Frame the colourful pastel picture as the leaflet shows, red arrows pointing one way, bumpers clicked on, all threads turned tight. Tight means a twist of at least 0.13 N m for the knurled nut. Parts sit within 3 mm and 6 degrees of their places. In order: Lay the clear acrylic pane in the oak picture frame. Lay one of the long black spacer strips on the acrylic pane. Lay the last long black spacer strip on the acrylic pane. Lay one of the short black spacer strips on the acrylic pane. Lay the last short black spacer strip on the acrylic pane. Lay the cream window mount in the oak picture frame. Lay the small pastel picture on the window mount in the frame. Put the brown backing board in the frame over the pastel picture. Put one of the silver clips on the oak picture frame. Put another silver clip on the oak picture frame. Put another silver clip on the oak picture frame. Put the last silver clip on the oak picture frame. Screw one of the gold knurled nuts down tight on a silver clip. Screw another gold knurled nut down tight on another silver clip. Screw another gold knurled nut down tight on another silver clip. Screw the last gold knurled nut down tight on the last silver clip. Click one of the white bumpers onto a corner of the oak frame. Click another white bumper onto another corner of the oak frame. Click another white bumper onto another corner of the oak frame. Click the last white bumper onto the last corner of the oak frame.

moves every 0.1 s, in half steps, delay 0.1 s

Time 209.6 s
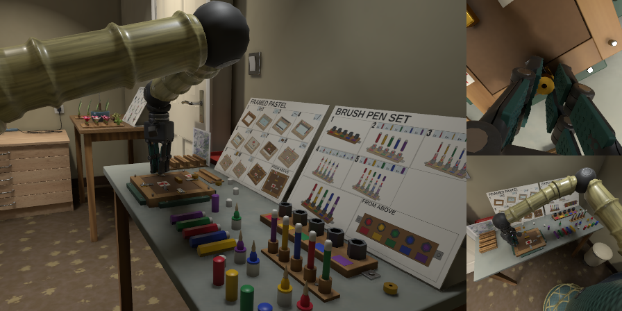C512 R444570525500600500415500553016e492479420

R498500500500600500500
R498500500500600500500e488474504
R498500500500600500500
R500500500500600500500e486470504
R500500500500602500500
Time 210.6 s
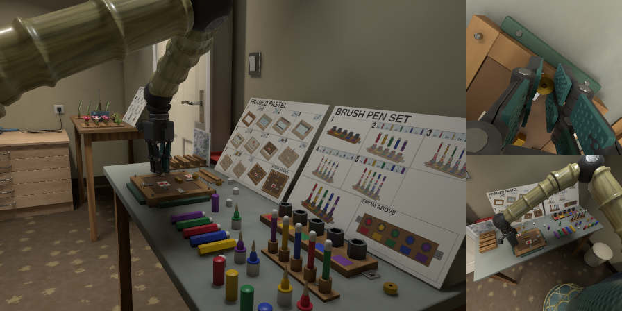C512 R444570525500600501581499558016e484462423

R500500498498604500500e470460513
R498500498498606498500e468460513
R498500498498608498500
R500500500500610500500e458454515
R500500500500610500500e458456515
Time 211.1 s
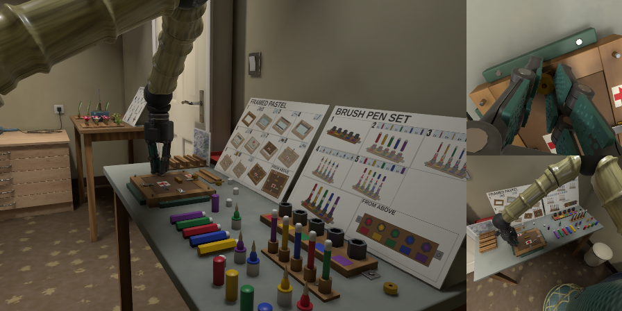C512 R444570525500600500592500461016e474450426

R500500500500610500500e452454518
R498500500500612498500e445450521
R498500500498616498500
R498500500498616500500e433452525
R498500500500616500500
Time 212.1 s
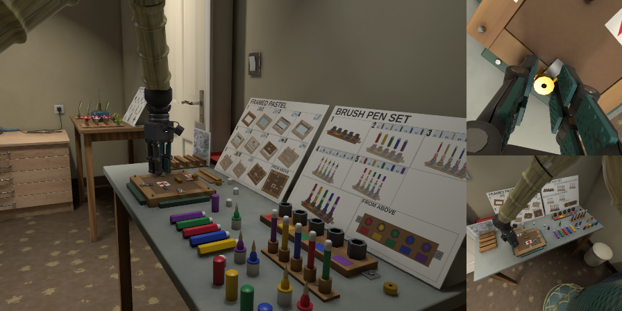C512 R444570525500600500439500421024e447431436

R500500500500472500500
R500500500500426500500e552524482
R500500500500396500500
R502500500500388500500e573544474
R500500500500388500500
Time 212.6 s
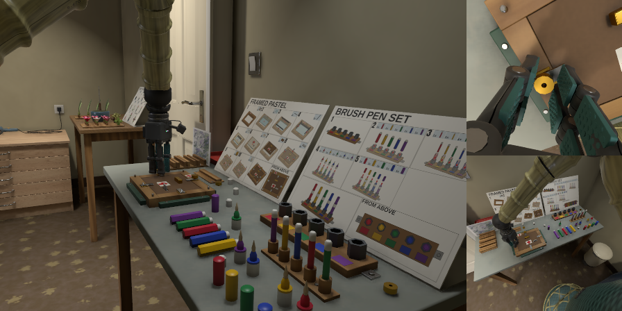C512 R444570525500600500493500400024e460438432

R500500500500388502500e563550476
R498500500500388502500e559552478
R500502500500386500500e554550481
R500502500500388500500
R500502500500392500500e542546485
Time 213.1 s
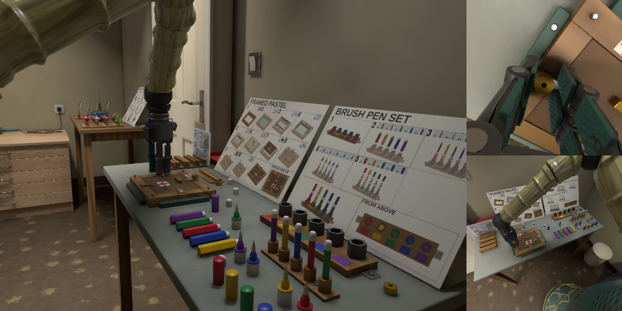C512 R444570525500600500585500448024e475451426

R500500500500392500500e542548485
R500500500500392500500
R498500500500394500500e531542489
R496500501500396500500
R500502500500396500500e525538490
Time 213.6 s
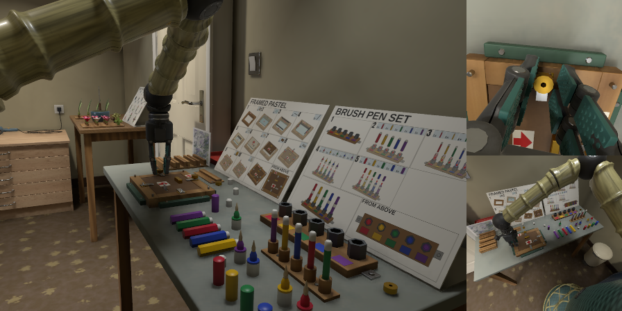C512 R444570524501600500589500547024e484463423

R500500500500398500500e523540492
R498500500500398500500
R500500500500398500500e519534493
R498500500500398500500
R500500500500396500500e515532496
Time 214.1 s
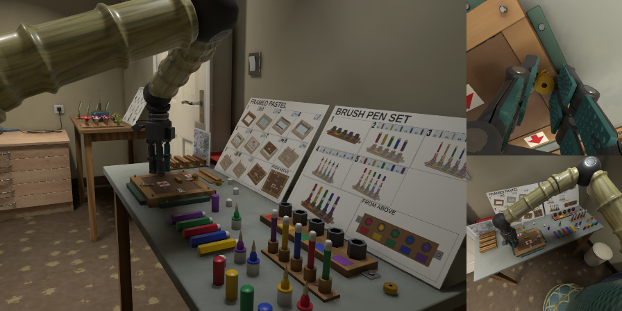C512 R444570524500600500510500600024e489473421

R500500500500396500500
R500500500500398500500e514532496
R500500500500398500500
R500500500500396500500e512528496
R498500500500396500500
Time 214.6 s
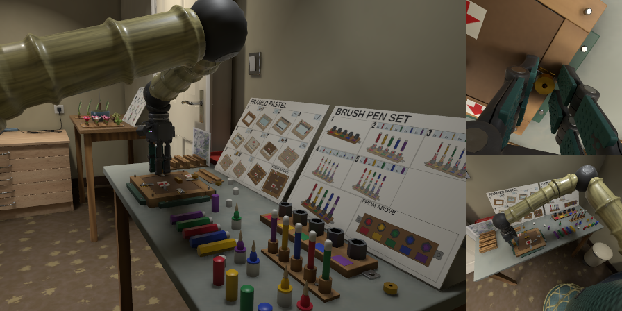C512 R444571525500600500422500562024e493481420

R498500500500408500500e508524499
R500500500500446500500
hold
hold
R498500500500500500476
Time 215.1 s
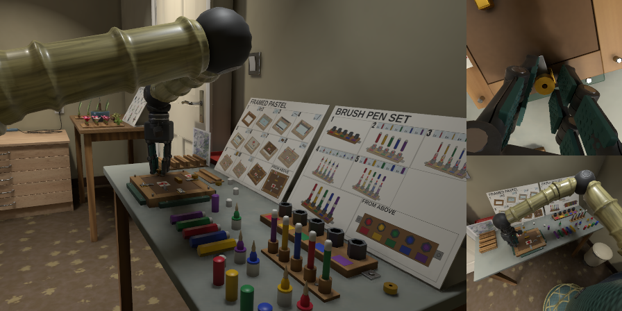C512 R444571524500600500401500513024e494484419

hold
hold
R500498500
hold
R500498500500528500500
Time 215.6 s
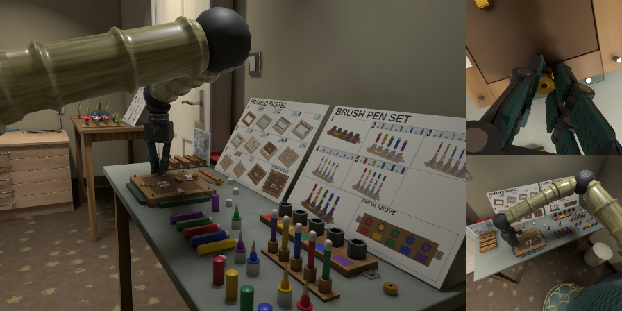C512 R444571525500600500401500513016e494484419

R500498500500568500500e494484501
R500498500500592500500e494482501
R500498500500600500500
R500498500500600500500e490476504
R498498500500600500500
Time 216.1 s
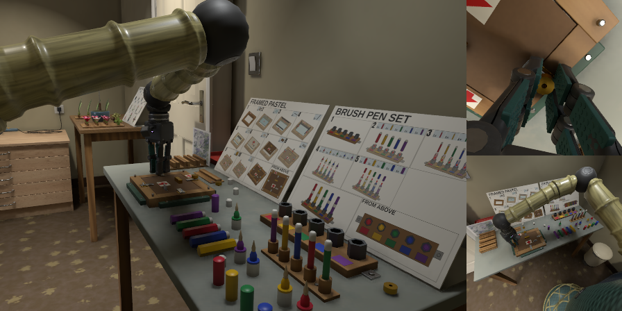C512 R444571525500600500435500576016e492478420

R500498500500600500500e486470504
R500498500500600500500e488472502
R500498500500600500500
R500498500500600500500e485468504
R498498500500602500500e485470504
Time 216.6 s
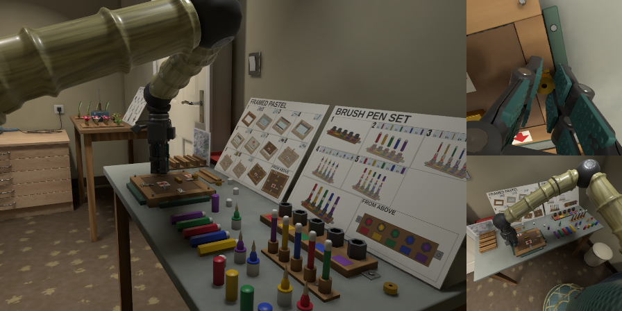C512 R444571525500600500525500597016e488470421

R498498500500604500500e481466507
R498498500500604500500
R500498500500604500500e475462508
R500498500498606500500
R500498500498606500500e471460511
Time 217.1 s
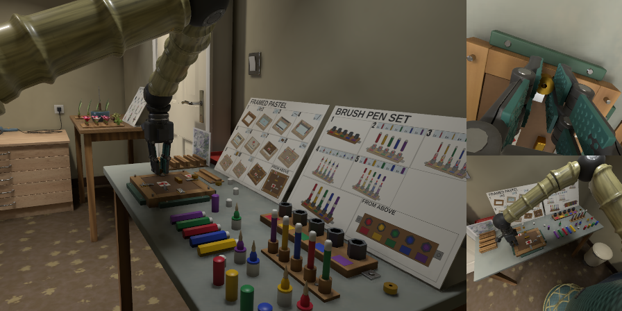C512 R444571525500600501595500531016e481459424

R500498498500606500500e471462511
R500498498500608498500
R500498498500610500500e458454515
R498498500500610500500e458456515
R500498498500610500500e452454518
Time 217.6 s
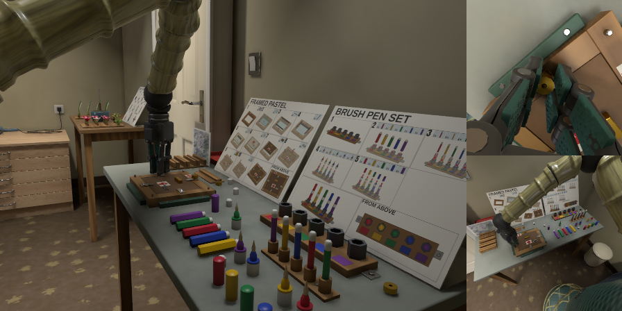C512 R444571525500600500575500434016e471448427

R500498500498614498500
R500498500498614498500e437452522
R500498500500614500500
R500498500500616500500e431456525
R498498500498616498500
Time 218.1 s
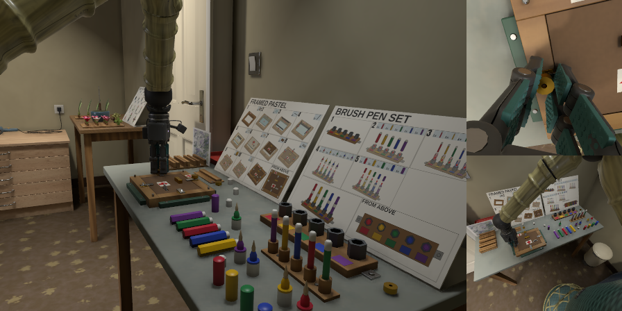C512 R444570525500600501477500403016e455435433

R498498500498608498500e425464528
R498498500500594500500
R500498500500564500500
R500498500500528500500
hold
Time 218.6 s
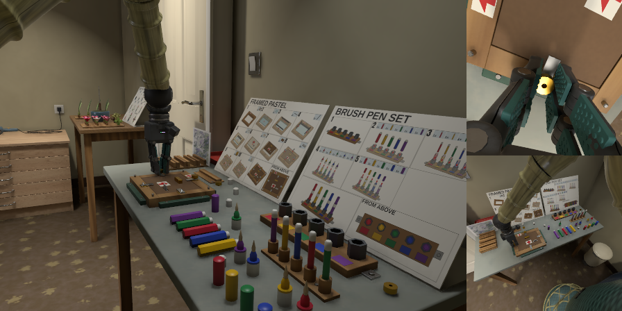C512 R444570525500600500414500449016e441428439

R500498500500504500500
hold
hold
hold
R498498500500502500510
hold
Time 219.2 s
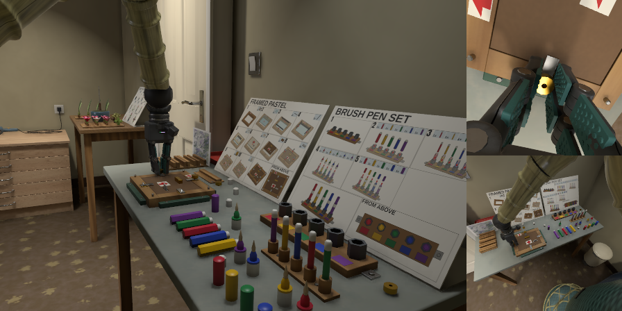C512 R444570525500600500414500450016e440428439

hold
hold
R500496500
R500482498
R504466497500494500500e509488480
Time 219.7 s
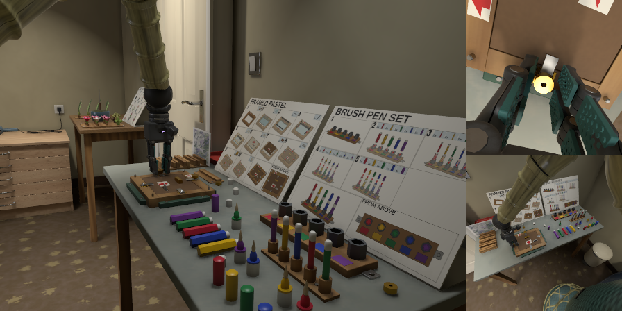C512 R444569525500600500413500450026e440427438

R518462497500468500500e535496468
R536468496500440500514e561510460
R552484496500416500500e584532456
R560496495500400500500e596548456
R560504495500394500500e597556458
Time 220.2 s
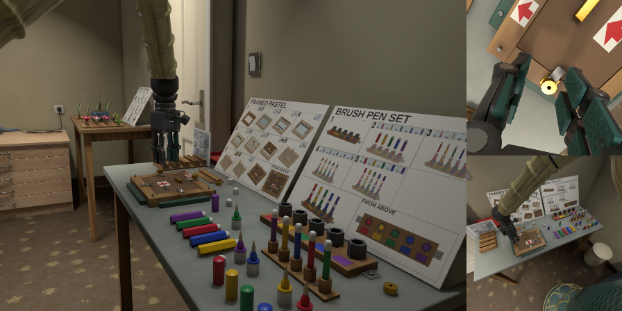C512 R453562524500600500449500414040e458432427

R562504494500392500500e591558459
R560504493500396500500e581558461
R558504493500398500500e571558462
R558504495500400498500e561556466
R558504493500402498500e556554467
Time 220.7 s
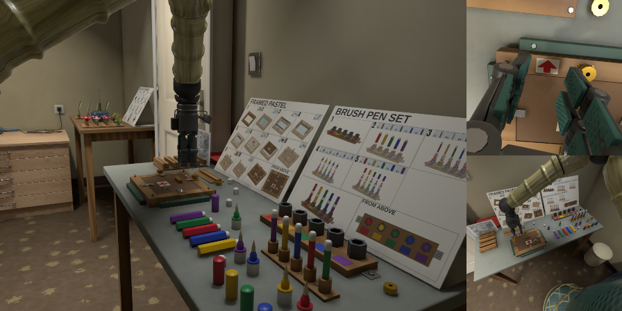C512 R470563522500600500546500411040e479449416

R556502495500404500500e550552470
R554502496500406500500e544550473
R552504496500406500500e537548476
R552504496500406500500e533546477
R544502497500420498500e527540481
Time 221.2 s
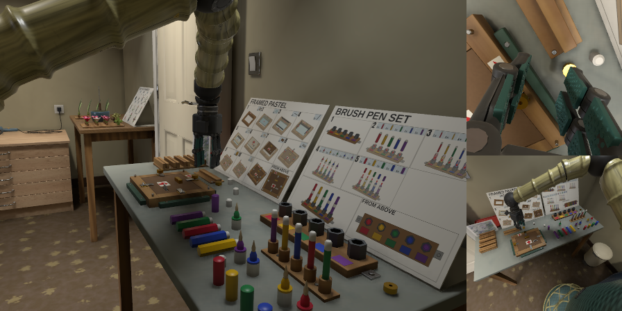C512 R485564520500600500598500483040e491463408

R530500497502444498500e518524487
R516502498500470500500
R506500499500488500500
hold
R498500500
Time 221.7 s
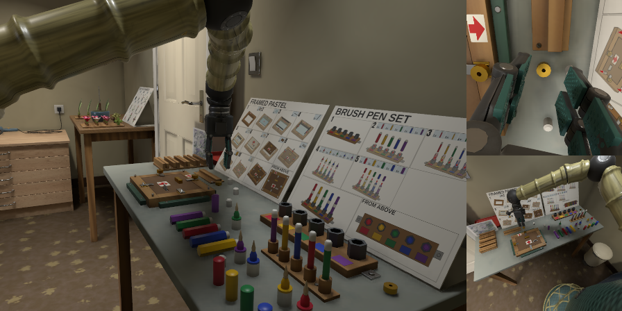C512 R491564519500600500598500520040e494466406

hold
hold
R500512498500502500490
R501528496
R501544496
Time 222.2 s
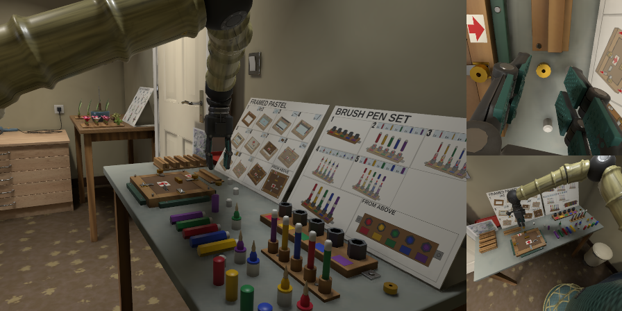C512 R491566519500600500598500519030e494467406

R501550496e509526505
R500544498
R500532498
R500516500
R500504500
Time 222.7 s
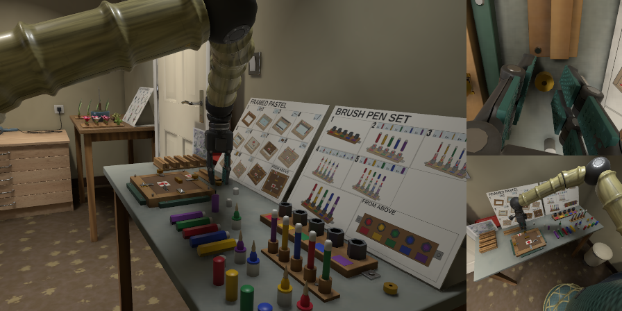C512 R491577518500600500598500519030e495472408

hold
R500500500500500500470
hold
hold
hold
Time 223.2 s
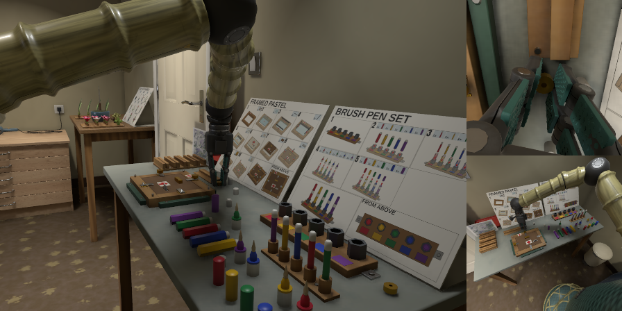C512 R491578518500600500598500519016e495472408

hold
hold
R498482500
R498462498500498500500
R489442494500484500500e497476482
R476436488500466500500e500478476
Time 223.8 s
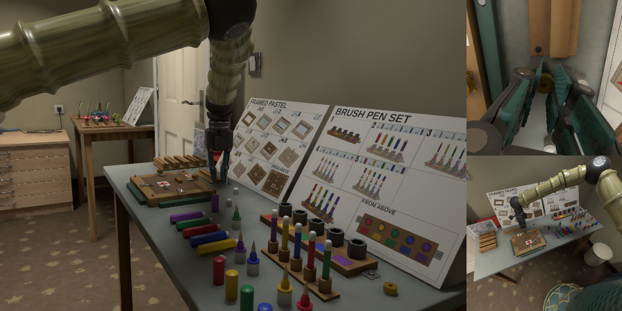C512 R491572518500600500598500521016e495468406

R460456480500434500500e506490473
R445482474498406500500e512506476
R439498471498394500500e515514477
R436500470500392500500e513514478
R436500468500392500500e513516480
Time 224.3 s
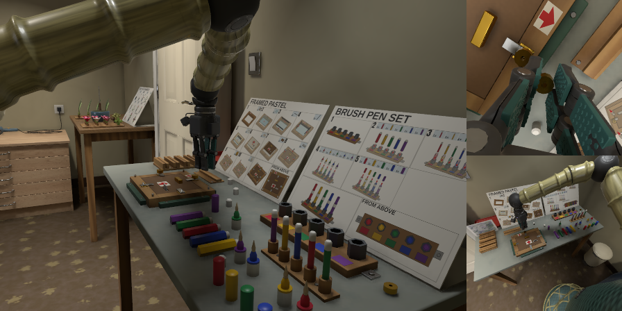C512 R478564512501600500555499584016e498469399

R436500468498392502500e513518482
R436500470498392502500e510518488
R436502470498392500500e510518488
R436498470500392500500e509516491
R436498470500392502500e507516493
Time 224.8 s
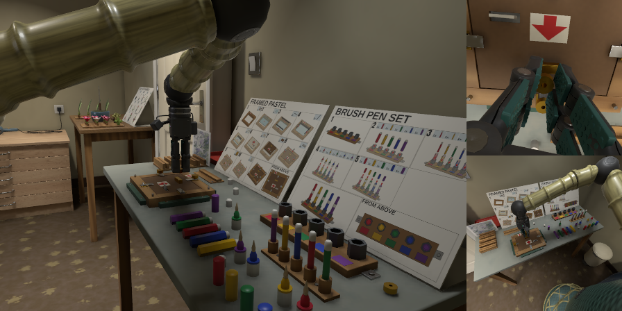C512 R460564503501600500456500590016e500473395

R438500467498392500500e507516495
R438502467498392500500e506516499
R441500471498398502500e505518503
R445498474500408502500e503514504
R460500480500432500500e503512504
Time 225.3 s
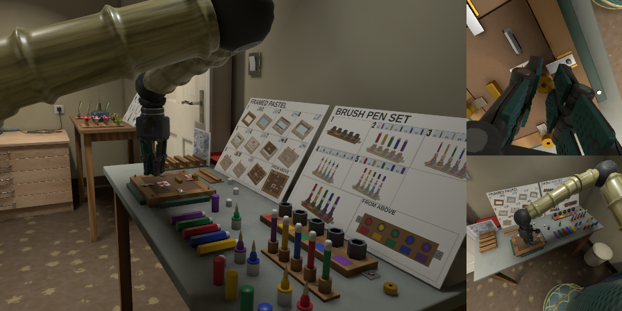C512 R443564495500600500401500510016e502477394

R476500488500458500500e501506504
R489502496498480502500
hold
R500500500500500500500
R500498500
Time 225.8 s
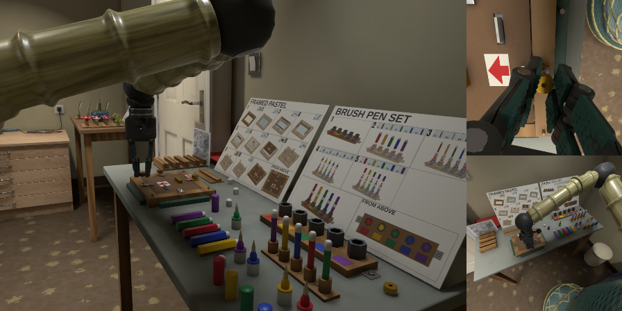C512 R438564493499600500402499482016e502478395

R500500500
R500506500500494500500
R500514500500486500500
R500518500500484500500
R500518500500484500500
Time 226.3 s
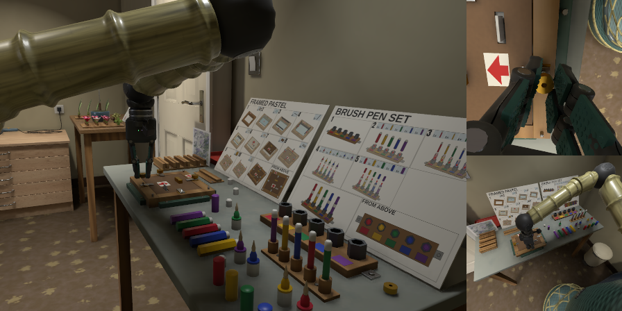C512 R438566492500600500403500475016e502479395

R500514500
R500510500
R500506500e502508500
R500506500e502508500
Re500506502
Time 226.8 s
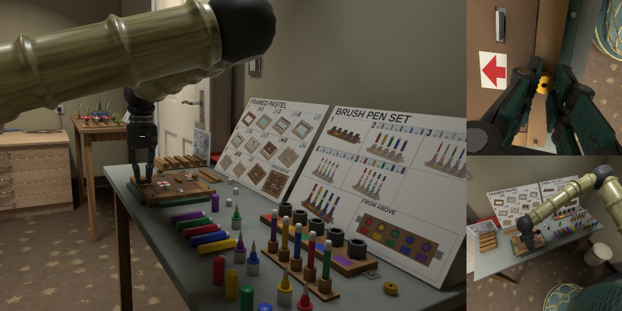C512 R438569492499600500405499470016e503481396

hold
hold
R500502500500542500500e496492503
R500502500500584500500e494486503
R500502500500598500500
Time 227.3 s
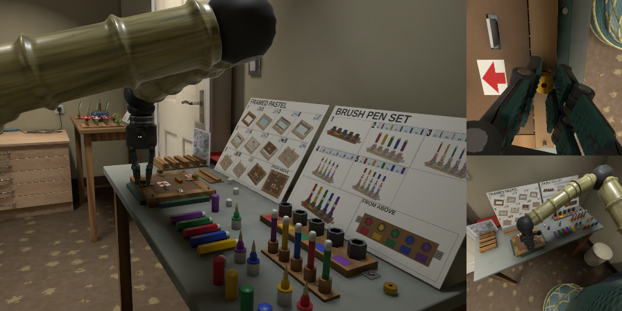C512 R438569492499600500400499501016e502480396

R500502500500600500500e492476501
R500502500500602498500e493484505
R500502500500602500500
R500502500500600500500e490476504
R500502500500600498500
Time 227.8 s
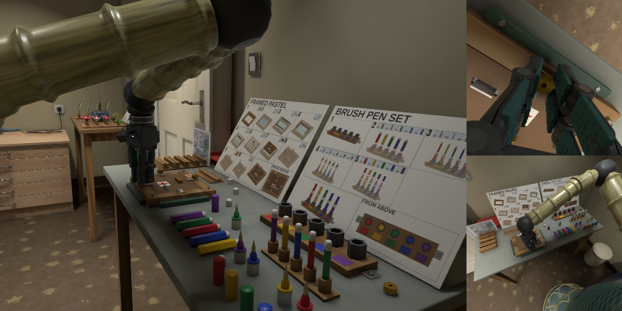C512 R438569492500600501444499583016e500473396

R500502500500600500500e489476506
R500502500500600500500e491480506
R500502500500600500500
R500502500498600500500e487472506
R500500500498600500500e487476506
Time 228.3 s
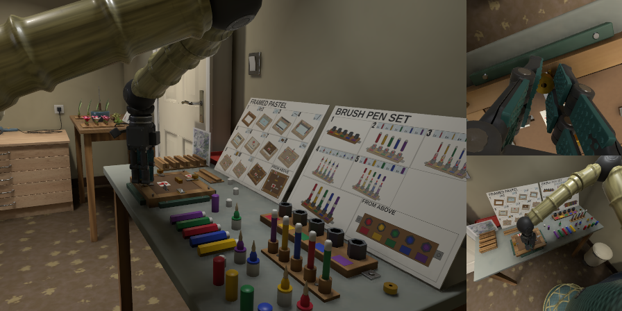C512 R438569493500600500535500594016e497466398

R500500500500600500500e485472506
R500500498500602500500e483468507
R500500498500604500500e481468507
R500500498500604500500
R498500500500604500500e477464510
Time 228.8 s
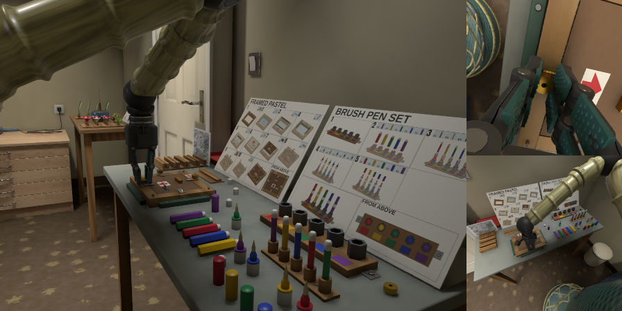C512 R438569492500600501597500522016e492457400

R498500500500604500500
R500500500500604500500e475462510
R498500500500604500500
R498500500500604500500e468460513
R498500500500606500500
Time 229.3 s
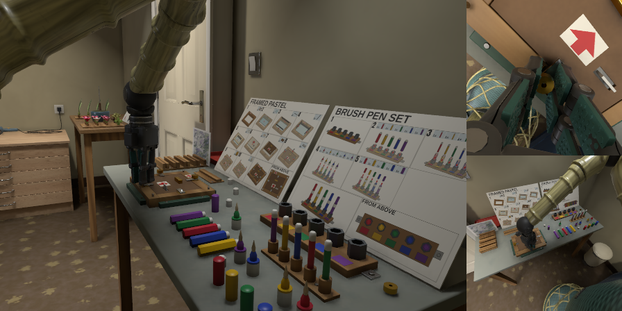C512 R438569492500600500571500430016e484446403

R498500500500608500500e460454514
R498500500500608500500
R498500500500608500500e451452520
R498500500500594500510
R498500500500554500508
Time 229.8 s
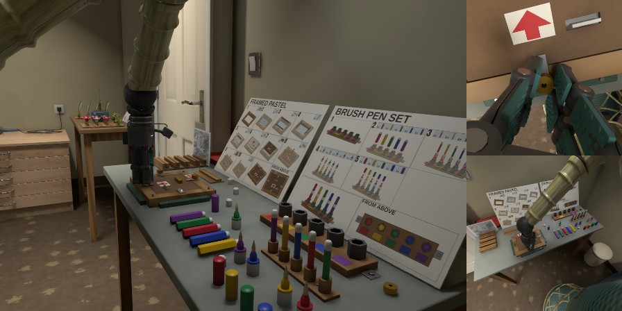C512 R438569492500600500479500402018e472433407

hold
R500498500500502500500
R500500500500486500500e514512496
R500500500500442500500
R502500500500404500500e551548480
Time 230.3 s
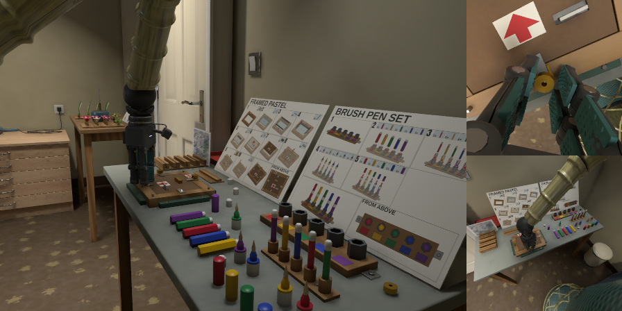C512 R438569493500600500491500400024e473435407

R502500500500390500500
R500500500500390500500e548552484
R498500500500392500500e544552485
R500502500500392500500e538548486
R500502500500394500500e533544489
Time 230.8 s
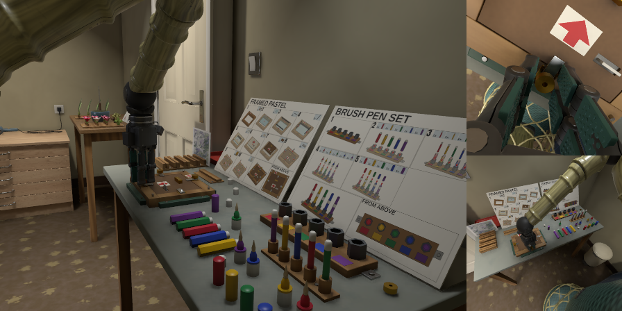C512 R438570492500600500582500443024e486449402

R498500500500396500500e527540492
R500500500500398500500e525538490
R500500500500398500500e523538492
R500500500500396500500e523536492
R498500500500396500500e521536493
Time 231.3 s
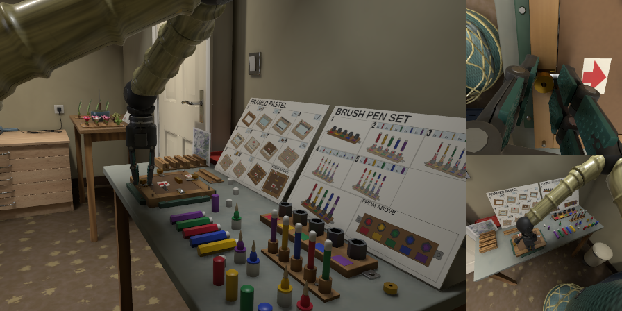C512 R438569492500600500593500538024e493459399

R498500500500398500500
R500500500500398500500e515530494
R500500500500398500500e517534493
R500500500502398500500
R498502500502396500500e514528496
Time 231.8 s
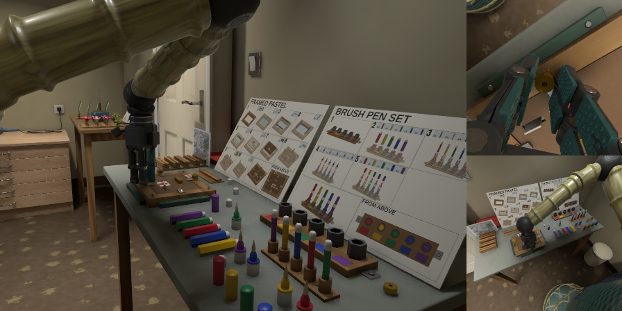C512 R438570492500600500520500598024e497468397

R498500500500396500500e514532498
R502500502500398500500e512528496
R500500500500398500500e510526496
R498500498500398500500
R498500500500398500500e508524499
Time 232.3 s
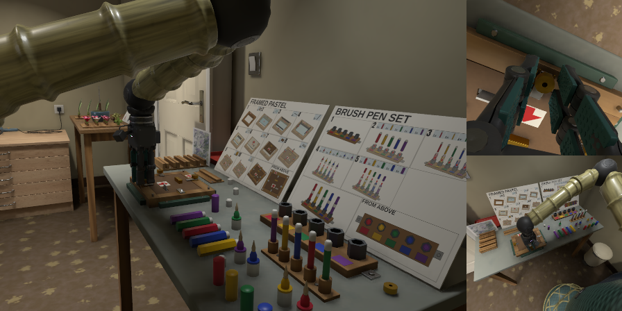C512 R438570492500600500429500570024e500475396

R500500502500400500500
R500502500500402500500e508524499
R500500500500402500500
R500500500500408500476e506520499
R500500500500442500500
